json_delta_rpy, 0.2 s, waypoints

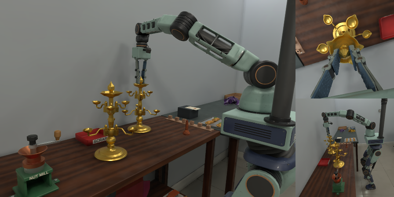R 645 53 300, 0 1 -100, 5 100 1, 26. Base. Camera -218 913 413, 67 -72 -18, -73 -69 3

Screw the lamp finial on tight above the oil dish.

{"arm": {"position": {"x": -0.4, "y": 1.0, "z": -1.0}, "grip": 0.30}, "base": {"forward": 0.0, "left": 0.1, "turn_left": 0.0}}
